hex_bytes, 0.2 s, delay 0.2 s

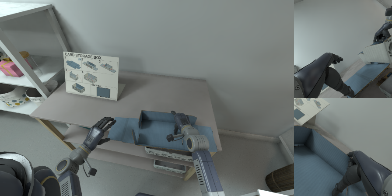R 158 625 409, -12 90 43, -7 -44 90, 77, tips 15 -16 121, 15 110 121, 6 44 74, -10 40 66, -22 39 59. L -194 597 340, 43 57 70, -30 82 -48, 96, tips 16 13 123, 21 -104 125, 4 -106 125, -13 -107 122, -28 -104 102. Base. Camera 1464, 0 72 70, 100 0 0

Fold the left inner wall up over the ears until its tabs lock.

8008008008008008005938008008008008008008008008008008008008008008007FB7F7802800800800000800800800800800800800800800800800800800800800800800800
